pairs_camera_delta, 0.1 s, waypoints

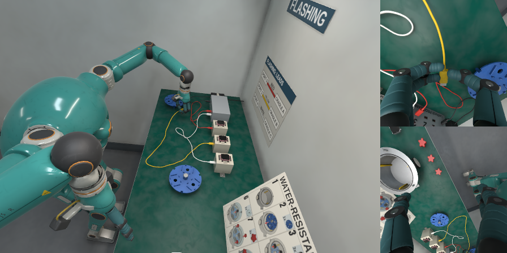R -204 220 467, -11 75 65, -88 -37 29, 126, tips 0 -75 146, 12 74 147, -12 74 147. L -55 -95 1182, -16 70 70, -61 -62 48, 7, tips 0 15 129, 12 -7 130, -12 -13 131. Base. Camera 769, 10 -75 -65

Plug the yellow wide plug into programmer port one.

R: position x=+0 y=+0 z=+0 rotation rx=-0.1 ry=+0.5 rz=+0.8 index index_x=+0 index_y=+0 index_z=+0 | L: position x=+48 y=-30 z=+42 rotation rx=-1.2 ry=+12.5 rz=+10.6 grip=-7 thumb thumb_x=+0 thumb_y=-11 thumb_z=-7 index index_x=+0 index_y=+10 index_z=-6 middle middle_x=+0 middle_y=+11 middle_z=-6 | base forward=+0 left=+0 turn_left=+0.0
